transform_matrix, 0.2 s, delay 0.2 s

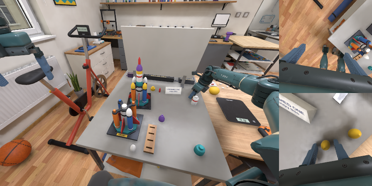R 549 -554 18, 23 10 -97, 38 -92 -1, 46. L 486 218 324, 0 0 -100, 0 -100 0, 110. Base. Camera 112 -26 489, 75 -24 -62, -30 -95 0
right matrix: 0.895 0.384 0.228 0.549 0.370 -0.923 0.103 -0.554 0.250 -0.008 -0.968 0.018; gripper: 0.046
left matrix: 1.000 0.001 0.000 0.486 0.001 -1.000 0.000 0.218 0.000 0.000 -1.000 0.324; gripper: 0.110
base: 0.000 0.000 0.000

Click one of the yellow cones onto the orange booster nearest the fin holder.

right matrix: 0.894 0.384 0.230 0.550 0.370 -0.923 0.103 -0.554 0.252 -0.007 -0.968 0.017; gripper: 0.006
left matrix: 1.000 0.001 -0.001 0.486 0.001 -1.000 0.000 0.218 -0.001 0.000 -1.000 0.324
